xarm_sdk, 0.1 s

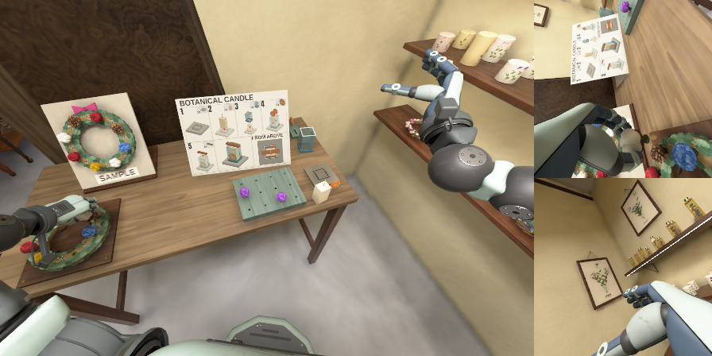R 554 -206 498, 80 60 0, 55 -74 39, 81, tips 13 -10 103, 18 89 104, 3 90 105, -11 90 102. L 361 553 156, 25 47 -84, -89 47 0, 29, tips 12 -18 104, 20 -59 105, 5 -60 105, -8 -36 47. Base. Camera 130 9 674, 63 7 -77, 11 -99 0
right.set_servo_cartesian([554.2, -206.0, 498.1, 89.4, -67.3, 127.1])
right.set_gripper_position(850)
right.move_thumb(12.5, -10.3, 103.3)
right.move_index(17.8, 89.0, 104.3)
right.move_middle(3.3, 89.6, 105.3)
right.move_ring(-10.6, 89.9, 102.2)
left.set_servo_cartesian([361.1, 552.9, 156.1, -179.7, 32.5, -117.6])
left.set_gripper_position(304)
left.move_thumb(12.0, -17.9, 104.4)
left.move_index(19.8, -59.2, 105.3)
left.move_middle(5.0, -59.5, 105.0)
left.move_ring(-8.3, -36.0, 46.7)
base.move(0.0, 0.0, 0.0)

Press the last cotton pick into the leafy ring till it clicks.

right.set_servo_cartesian([553.6, -205.8, 498.1, 89.3, -67.3, 127.3])
left.set_servo_cartesian([319.4, 588.9, 142.3, -179.8, 32.5, -114.6])
left.set_gripper_position(147)
left.move_thumb(12.9, -34.9, 100.5)
left.move_index(18.7, -50.3, 103.3)
left.move_middle(4.9, -51.6, 103.0)
left.move_ring(-8.3, -36.1, 46.6)
